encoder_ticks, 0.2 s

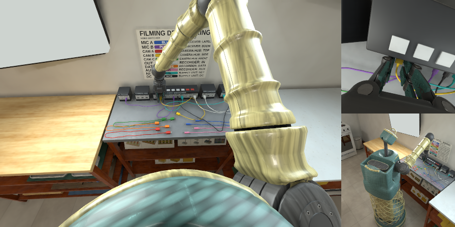R joints 123 15 13 92 -34 -35 44, 812 -256 45, 2 0 -100, -36 -93 0, 23. Torso joints 657. Base. Head -24 49. Camera 122 -32 703, 60 -27 -75, -40 -91 0
3443,2222,2192,3092,1657,1646,2547,23,657,0,0,2048,1777,2603

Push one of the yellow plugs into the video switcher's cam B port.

3443,2223,2193,3092,1658,1644,2546,32,657,0,0,2048,1778,2603
